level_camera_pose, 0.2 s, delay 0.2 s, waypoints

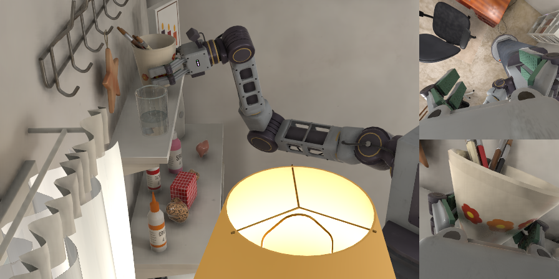R -169 563 1335, -97 19 -15, -15 -2 99, 98. L 571 558 759, 0 100 0, -68 0 73, 112. Camera 934, -2 50 86, 100 4 0
R458641584403519485485498599098 L643640440500600500432500573112

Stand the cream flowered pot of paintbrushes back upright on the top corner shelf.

R454646588403519486485498599080
